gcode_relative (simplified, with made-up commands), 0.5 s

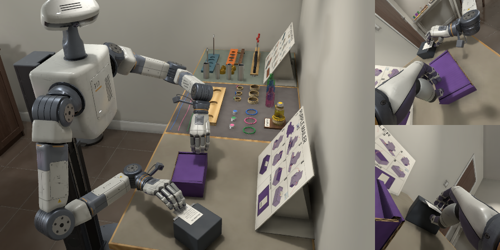R 443 -213 898, 71 -44 -55, 46 -29 84, 28, tips 15 25 124, 21 68 126, 4 68 125, -13 69 121, -27 71 109. L 451 70 939, 0 -2 -100, -7 100 -2, 18, tips 15 -30 124, 21 -63 125, 4 -63 126, -12 -64 122, -27 -66 110. Base. Camera 675 -1061 1765, -19 83 -53, 98 20 -3

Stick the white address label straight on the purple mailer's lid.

T1 G91 G1 X3.5 Y-2.3 Z0.7 A0.0 B0.0 C0.0 S17.5
T1 M100 (thumb) 0.1 5.4 0.3
T1 M100 (index) 0.0 -6.1 0.0
T1 M100 (middle) 0.0 -4.5 0.5
T1 M100 (ring) 0.0 -5.5 0.0
T1 M100 (little) 0.1 -4.8 0.0
T2 G91 G1 X0.0 Y0.0 Z0.0 A0.0 B0.0 C0.0 S17.9
